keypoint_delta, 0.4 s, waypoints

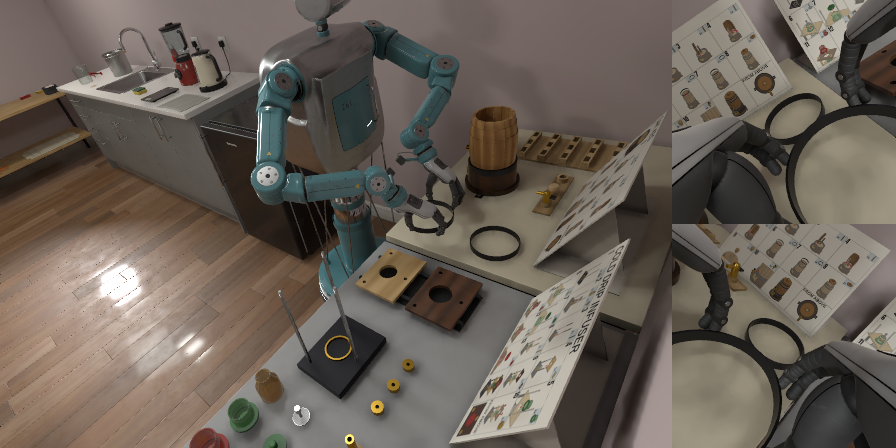R 108 741 892, 8 98 17, 90 1 -44, 62, tips 11 7 124, 24 85 125, 6 84 126. L 179 743 1007, -11 98 -15, -80 0 59, 63, tips 10 -6 124, 24 -85 125, 6 -85 125. Base. Camera 1575, -13 60 79, 98 21 0

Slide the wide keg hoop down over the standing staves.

R506494511515500496488499511t521509500i502497500m500500500 L496492497511499485487499506t524486499i501504500m500500500 B500500501
